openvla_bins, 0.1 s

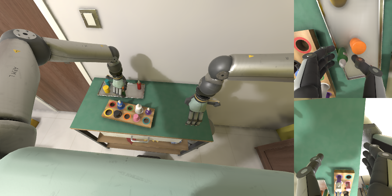R 236 83 606, 0 57 82, -9 82 -57, 105, tips 0 -62 145, 23 60 147, 0 60 147, -23 60 147. L -175 -47 797, 1 55 83, 43 -75 50, 43, tips 0 32 145, 23 -29 147, 0 -30 147, -23 -30 146. Base. Head 5 56. Camera 1491, 0 -56 -83

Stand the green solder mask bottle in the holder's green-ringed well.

128 128 128 128 128 128 213 128 128 128 128 128 128 128 128 128 128 128 128 128 128 128 128 128 128 88 128 128 128 128 128 128 128 128 128 128 128 128 128 128 128 128 128
